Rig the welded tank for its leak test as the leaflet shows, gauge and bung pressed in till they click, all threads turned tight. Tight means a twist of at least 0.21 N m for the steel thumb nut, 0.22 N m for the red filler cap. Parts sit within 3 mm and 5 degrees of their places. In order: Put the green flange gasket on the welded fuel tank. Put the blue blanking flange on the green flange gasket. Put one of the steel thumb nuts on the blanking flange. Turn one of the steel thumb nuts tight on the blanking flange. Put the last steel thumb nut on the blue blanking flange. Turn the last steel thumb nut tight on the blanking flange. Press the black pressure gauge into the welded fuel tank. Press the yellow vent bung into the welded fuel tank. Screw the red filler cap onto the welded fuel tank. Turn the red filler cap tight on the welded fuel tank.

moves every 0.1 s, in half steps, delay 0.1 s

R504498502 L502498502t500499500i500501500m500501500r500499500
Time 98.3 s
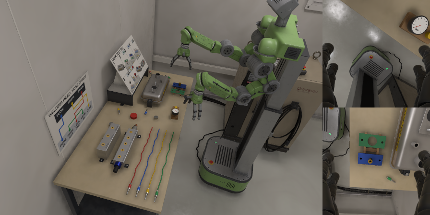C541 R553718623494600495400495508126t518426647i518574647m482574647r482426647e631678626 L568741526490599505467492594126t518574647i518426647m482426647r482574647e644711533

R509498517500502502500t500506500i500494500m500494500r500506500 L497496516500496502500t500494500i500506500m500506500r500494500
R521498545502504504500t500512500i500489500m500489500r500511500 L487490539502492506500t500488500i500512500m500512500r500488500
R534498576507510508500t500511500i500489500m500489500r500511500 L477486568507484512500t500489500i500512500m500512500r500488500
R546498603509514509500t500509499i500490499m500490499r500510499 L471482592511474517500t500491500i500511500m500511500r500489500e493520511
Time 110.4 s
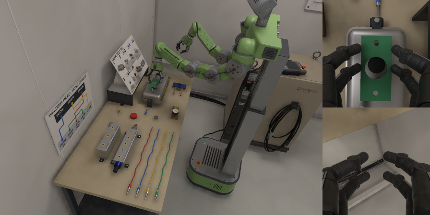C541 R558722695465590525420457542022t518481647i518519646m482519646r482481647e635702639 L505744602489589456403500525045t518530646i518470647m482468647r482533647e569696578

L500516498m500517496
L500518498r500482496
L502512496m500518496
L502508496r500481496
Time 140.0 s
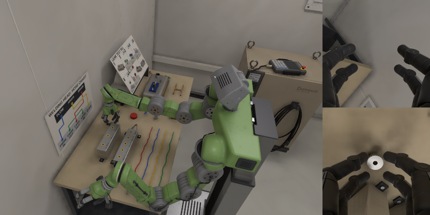C541 R435774523500600499586500552022t518481647i518519646m482519646r482481647e511718505 L436745371436576490436440451064t518540647i518460647m482461646r482539646e516763384

R504512500
R504506500
hold
R504498500
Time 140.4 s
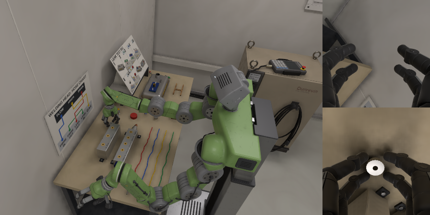C541 R435778523500600499586500552022t518481647i518519646m482519646r482481647e511719505 L436745371436576490436440451064t518540647i518460647m482461646r482539646e516763384

hold
hold
Rt500503500i500498500m500498500r500503500
Rt500505500i500496500m500496500r500505500
Rt500505500i500496500m500496500
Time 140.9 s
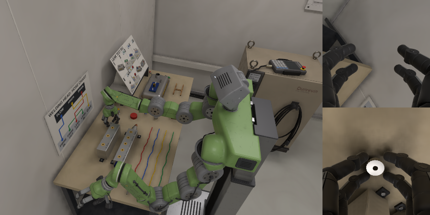C541 R435778523500600499586501552021t518482647i518519646m482519646r482481647e511719505 L436745371436576490436440451064t518540647i518460647m482461646r482539646e516763384

Rt500505500i500496500m500496500r500505500
Rt500505500i500496500m500496500r500505500
Rt500505500i500496500m500496500r500505500
Rt500505500i500495500m500495500r500505500
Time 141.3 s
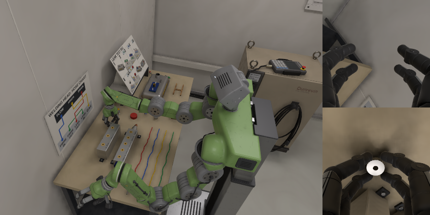C541 R435778523500600499586501552010t518488647i518514646m482514646r482487647e511719505 L436745371436576490436440451064t518540647i518460647m482461646r482539646e516763384

Rt500505500i500495500m500495500r500505500
Rt500505500i500495500m500495500r500506500
Ri500495500m500494500
Ri500494499m500493499r500505499
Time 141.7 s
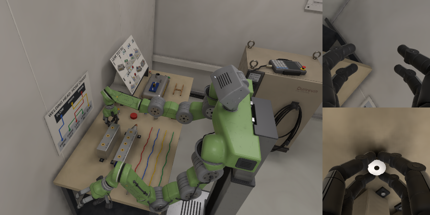C541 R435778523500600499586501552001t519493648i518510647m482510647r482492648e511719505 L436745371436576490436440451064t518540647i518460647m482461646r482539646e516763384

Rt500506497i500493497m500492497r500508496
Rt500510496i500488495m500488494r500513494
Rt500512494i500484492m500484492r500517492
R504496500
R506484500
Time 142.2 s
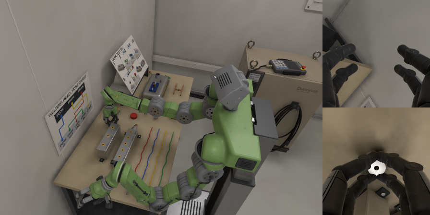C541 R435778523500600499586500552000t520498646i518506646m482506646r482495646e511719505 L436745371436576490436440451064t518540647i518460647m482461646r482539646e516763384

R510470502500498500500i500488495m500489495
R524452505500492500500t498506497
R536440508500480500500
R542438502500450500500
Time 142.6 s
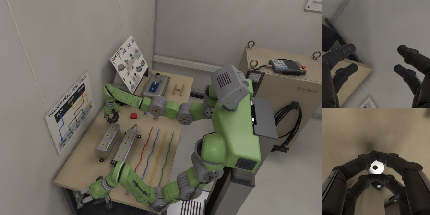C541 R438771523499600500583501555000t521497646i518506646m482503645r482497646e512718506 L436746371436576490436440451064t518540647i518460647m482461646r482539646e516763384

R540442494500418498500i500488494m500491496r500512494
R533446480500402498500r500511494e519474489
R524450467500404498500e511480482
R512458457500430498500i500487494r500512494
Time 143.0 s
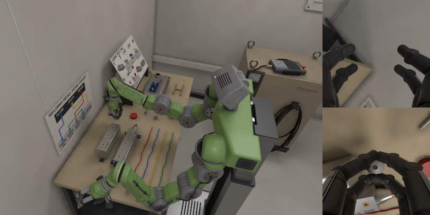C541 R445759521499600500541501591000t521497646i518507647m482503645r482497646e518714504 L436745371436576490436440451064t518540647i518460647m482461646r482539646e516763384

R502468456500458498500m500491495
R501480472
R502492490
hold
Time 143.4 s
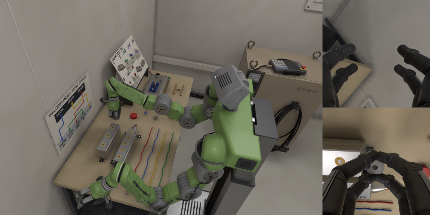C541 R445754514500600500515500599000t521497646i518507647m482503645r482497646e519710500 L436746371436576490436440451064t518540647i518460647m482461646r482539646e516763384

hold
hold
L504496500
R502490500 L504490500
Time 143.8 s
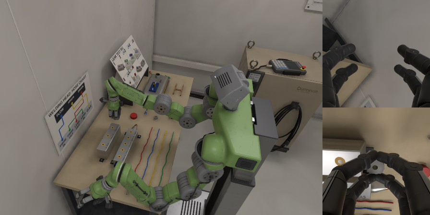C541 R445754514500600500516500599000t521497646i518507647m482503645r482497646e519710500 L436745371436576490436440451064t518540647i518460647m482461646r482539646e516763384

R502476500500498500500e496478500 L502476500e500476500
R504458500e498462500 L502460500e502458502
R504446500e498450500 L504446500e500448500
R506440500e498444500 L506440500e494446500
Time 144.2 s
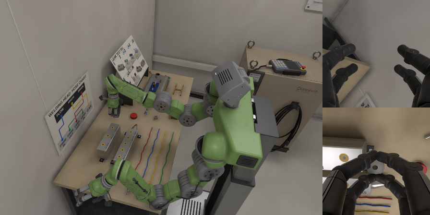C541 R445748514500600500515500599000t521497646i518507647m482503645r482497646e519706500 L436740371436576490436440451064t518540647i518460647m482461646r482539646e516758384

R504444500e496446500 L504442500e494446500
R502448500e496448502 L502446500e496448500
R502454502e496454502 L502452502e500452502
R502452502e498454502 L502452502e500454502
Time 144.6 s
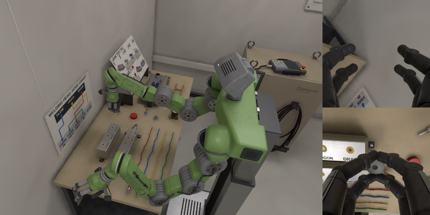C541 R445736514500600500515500599000t521497646i518507647m482503645r482497646e519695500 L436728371436576490436440451064t518540647i518460647m482461646r482539646e516747384

R504454500e498456500 L504456502e500456502
R504460500e498462500 L504462500e502462500
R504476500e498476500 L502476500e504474502
L502490500
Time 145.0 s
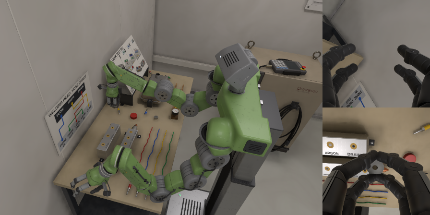C541 R445728514500600500515500599000t521496646i518507647m482503645r482497646e519685500 L436720371436576490436440451064t518540647i518460647m482461646r482539646e516738384

hold
hold
hold
hold
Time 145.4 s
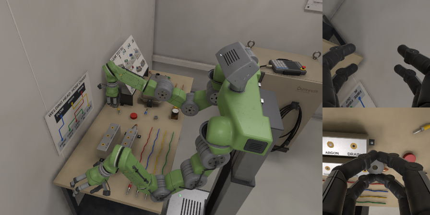C541 R445728514500600500515500599000t521496646i518507647m482503645r482497646e519684500 L436720371436576490436440451064t518540647i518460647m482461646r482539646e517737384

R504498500 B499498500
B498492500
B495484500
B492475500
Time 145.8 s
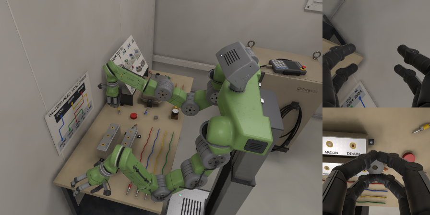C541 R446728515501600500515500599000t521496646i518507647m482503645r482497646e519684501 L437720372436576490436441451064t518540647i518460647m482461646r482539646e518737385

B489467500
B486459500
B484452500
B482446500
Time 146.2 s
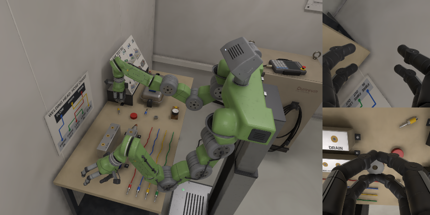C541 R454728529500600500515500599000t521496646i518507647m482503645r482497646e527684513 L445720386436576490436440451064t518540647i518460647m482461646r482539646e525737397

B481441500
B479437500
B478434500
B477431500
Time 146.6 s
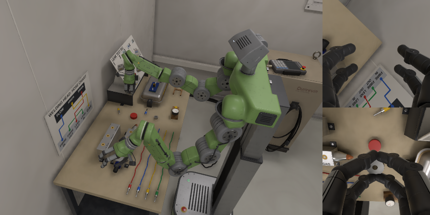C541 R468728551500600500515500599000t521496646i518507647m482503645r482497646e540684534 L459720408436576490436440451064t518540647i518460647m482461646r482539646e538737418

B477430500
B477430500
B478432500
B479434500
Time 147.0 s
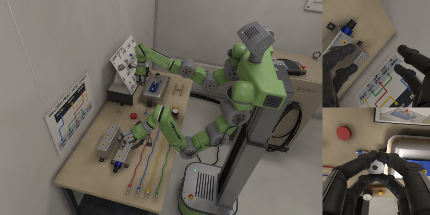C541 R484728577500600500515500599000t521496646i518507647m482503645r482497646e556684560 L475719435436576490436440451064t518540647i518460647m482461646r482539646e554737444

B480438500
B481442500
B483448500
B485454500
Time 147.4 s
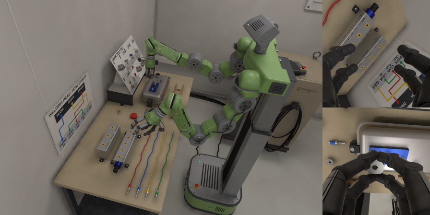C541 R498728600500600499515501599000t521496646i518507647m482503645r482497646e570684584 L489719458436576490436440451064t518540647i518460647m482461646r482539646e568737467

B487461500
B490470500
B493478500
B495486500
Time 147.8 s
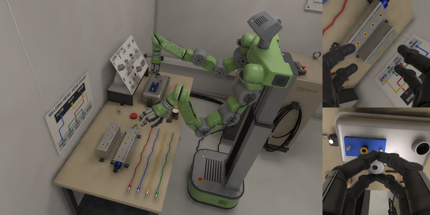C541 R507728614500600499515501599000t521496646i518507647m482503645r482497646e579684599 L498719472436576490436440452064t518540647i518460647m482461646r482539646e577737482

hold
hold
hold
hold
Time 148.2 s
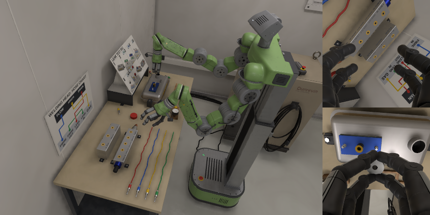C541 R508728615500600500515500599000t521496646i518507647m482503645r482497646e581684602 L499720473436576490436440451064t518540647i518460647m482461646r482539646e579737485

hold
hold
R512514505500494500500
R516530505500486500500
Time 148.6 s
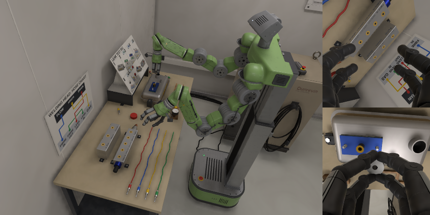C541 R508728615500600500514500599000t521496646i518507647m482503645r482497646e581684602 L499720473436576490436440451064t518540647i518460647m482461646r482539646e579737485

R522546505500480500500
R524552507500476502500
R526552507500478500500
R522542507500482500500
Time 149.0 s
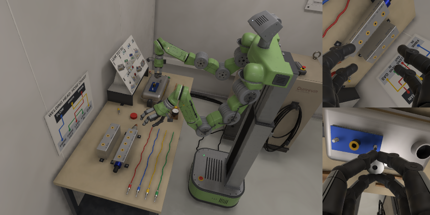C541 R512738616500600500500500600000t521496646i518507647m482503645r482497646e585691602 L498720473436576490436440451064t518540647i518460647m482461646r482539646e579737485

R514528505500488500500
R510516502500492500500
R506506500
hold
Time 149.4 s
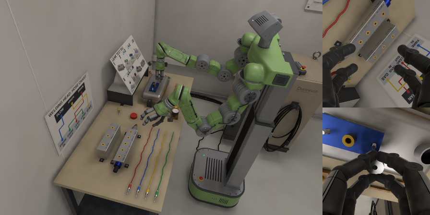C541 R514744617500600500491500600000t521496646i518507647m482503645r482497646e588696602 L499720473436576490436440451064t518540647i518460647m482461646r482539646e579737485

hold
hold
hold
R492500500496500502500
R484502499492500502500
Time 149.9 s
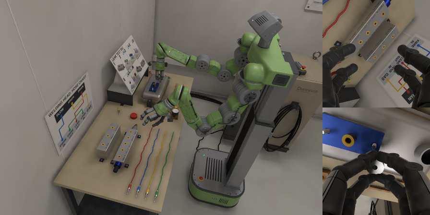C541 R514744617500600500491500600000t521496646i518507647m482503645r482497646e588697602 L499720473436576490436440451064t518540647i518460647m482461646r482539646e579737485

R482502499492500502500
R484502499492500502500
R488502499494500502500
R492502500496500502500
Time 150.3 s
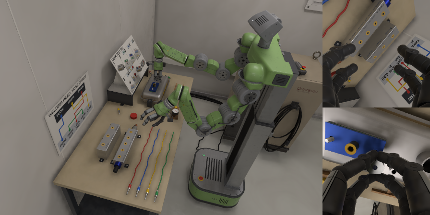C541 R510745617500600494491506599000t521496646i518507647m482503645r482497646e585696604 L498720473436576490436440451064t518540647i518460647m482461646r482539646e579737485

R496502500
R500502500498500502500
R502502500
R502504500
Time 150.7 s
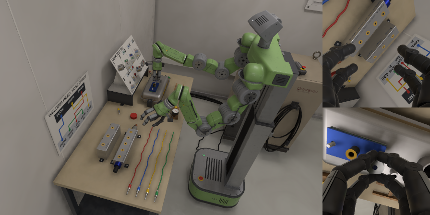C541 R508745617499600492491508599000t521496646i518507647m482503645r482497646e584696604 L499720473436576490436440451064t518540647i518460647m482461646r482539646e580737485

R502504500
R502504500
R504506500
R504506500
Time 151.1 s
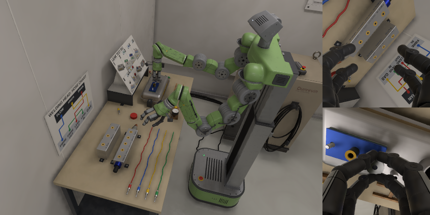C541 R508747616499600492491508599000t521496646i518507647m482503645r482497646e584696604 L499720473436576490436440451064t518540647i518460647m482461646r482539646e579737485

R504504500
hold
hold
hold
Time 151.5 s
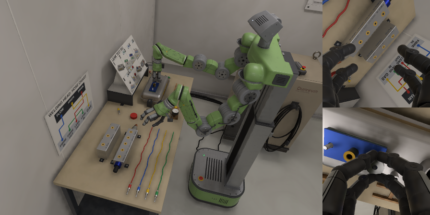C541 R508748616499600492491508599000t521496646i518507647m482503645r482497646e584697604 L499720473436576490436440451064t518540647i518460647m482461646r482539646e579737485

R502504500
R502508500
R504508500
R504506500500508500500
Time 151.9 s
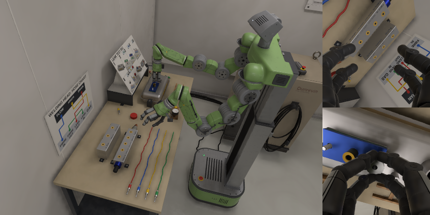C541 R508749616499600492491508599000t521496646i518507647m482503645r482497646e584698604 L499720473436576490436440451064t518540647i518460647m482461646r482539646e580737485

R504502500500548500500
R506500500500590500500
R506500498500614500500
R506500498500618500500
